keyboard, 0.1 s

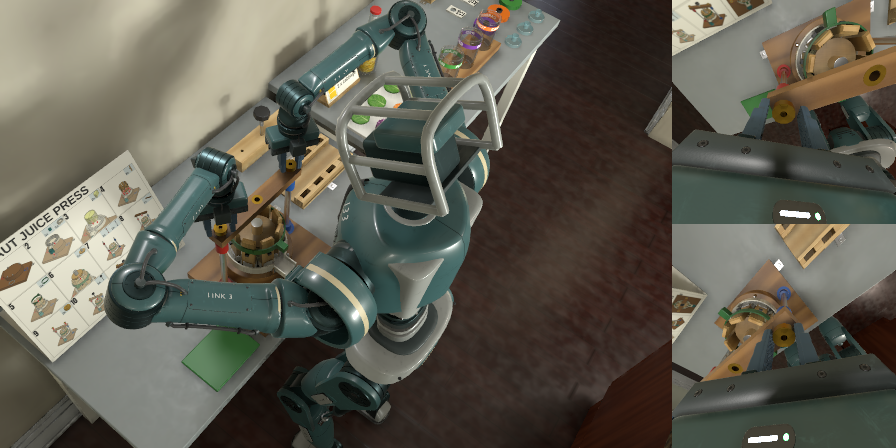R 13 1103 916, 0 100 -1, 91 0 41, 29. L -128 1104 728, 0 100 1, 94 0 33, 40. Base. Camera 1395, 9 82 56, 99 -11 0

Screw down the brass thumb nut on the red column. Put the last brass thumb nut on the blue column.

R> e12 x11 L> q13
